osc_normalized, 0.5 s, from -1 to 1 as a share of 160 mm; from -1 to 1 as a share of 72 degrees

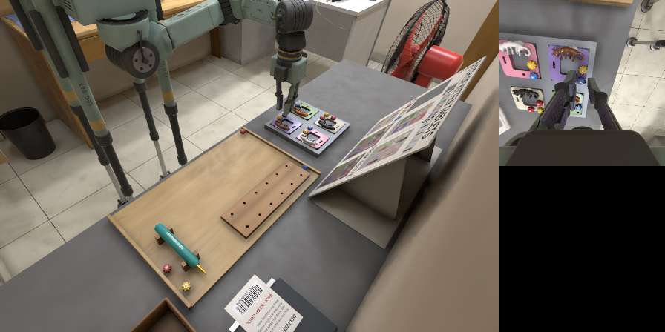R 582 266 58, 4 1 -100, -99 -16 -4, 20. Base. Camera 996 -302 520, -48 50 -72, 70 72 3

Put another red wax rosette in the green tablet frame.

[-0.132, -0.594, 0.037, -0.001, 0.020, -0.174, 0.60, 0.000, 0.000, 0.000]
